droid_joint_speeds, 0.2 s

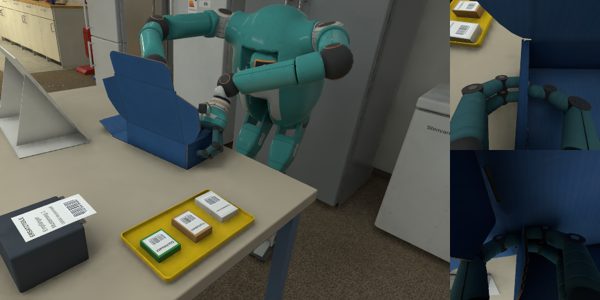R joints 104 39 -87 69 -97 68 151, 643 -93 2, 23 0 -97, 9 100 2, 0, tips 0 -14 129, 12 6 128, -12 1 128. L joints 100 50 -89 99 -141 69 -2, 640 125 26, 68 8 -73, 2 -100 -8, 5, tips 0 12 126, 12 -10 130, -12 -10 127. Torso joints 416. Base. Camera 1242 632 443, -74 -51 -45, -59 80 7

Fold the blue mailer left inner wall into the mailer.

[0.00, 0.00, 0.00, -0.01, 0.00, 0.00, -0.01, 1.00, 0.000, 0.000, 0.000, 0.000, 0.000, 0.000, 0.000, 0.000, 0.000, 0.02, -0.08, -0.06, -0.04, -0.06, 0.10, -0.04, 1.00, 0.000, 0.025, 0.018, 0.000, -0.023, 0.019, 0.000, -0.013, 0.009, -0.001, 0.000, 0.000, 0.00]
